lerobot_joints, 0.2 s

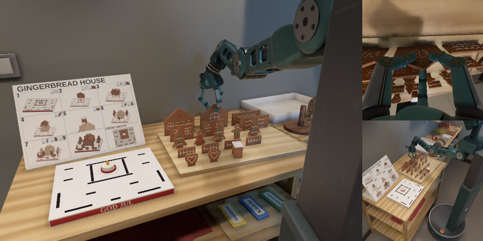R joints -7 66 35 29 -86 109, 693 102 117, 5 -15 -99, -22 -97 13, 32, tips 0 -24 153, 20 12 153, -22 13 152. Torso joints 635. Base. Camera -325 243 448, 93 0 -36, -1 -100 -2
{"j1.pos": -6.5, "j2.pos": 65.8, "j3.pos": 34.8, "j4.pos": 29.2, "j5.pos": -85.5, "j6.pos": 108.9, "grip.pos": 22, "thumb_x.pos": 0.0, "thumb_y.pos": -23.9, "thumb_z.pos": 152.6, "index_x.pos": 20.4, "index_y.pos": 11.8, "index_z.pos": 152.7, "middle_x.pos": -21.9, "middle_y.pos": 12.7, "middle_z.pos": 152.4, "t1.pos": 634.7, "forward.pos": 0.0, "left.pos": 0.0, "turn_left.pos": 0.0}

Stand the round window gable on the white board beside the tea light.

{"j1.pos": -6.5, "j2.pos": 65.9, "j3.pos": 34.5, "j4.pos": 29.2, "j5.pos": -85.3, "j6.pos": 108.7, "grip.pos": 16, "thumb_x.pos": 0.0, "thumb_y.pos": -19.0, "thumb_z.pos": 152.6, "index_x.pos": 15.5, "index_y.pos": 8.8, "index_z.pos": 152.7, "middle_x.pos": -18.0, "middle_y.pos": 10.7, "middle_z.pos": 152.4, "t1.pos": 634.8, "forward.pos": -0.1, "left.pos": 0.0, "turn_left.pos": 0.0}
